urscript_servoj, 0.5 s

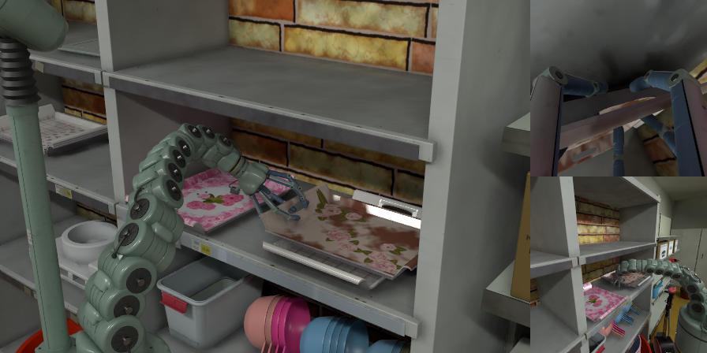R joints 14 16 -26 8 -18 26 77, 711 30 1213, 53 -55 -64, 49 -41 77, 54, tips 0 -32 191, 32 -10 192, 20 27 191, -20 27 192, -31 -10 192. Torso joints 232. Camera -682 -1023 2009, 71 60 -37, 64 -77 -1
servoj([0.2429, 0.2791, -0.4520, 0.1371, -0.3070, 0.4453, 1.3486])
rq_move(180)
set_thumb([0.000, -0.032, 0.191])
set_index([0.032, -0.010, 0.192])
set_middle([0.020, 0.027, 0.191])
set_ring([-0.020, 0.027, 0.192])
set_little([-0.031, -0.010, 0.192])
set_torso([0.232])

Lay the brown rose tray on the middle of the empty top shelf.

servoj([0.2459, 0.2784, -0.4455, 0.1453, -0.2936, 0.4301, 1.3561])
rq_move(206)
set_thumb([0.000, -0.022, 0.191])
set_index([0.020, -0.006, 0.192])
set_middle([0.014, 0.019, 0.191])
set_ring([-0.014, 0.019, 0.191])
set_little([-0.020, -0.006, 0.192])
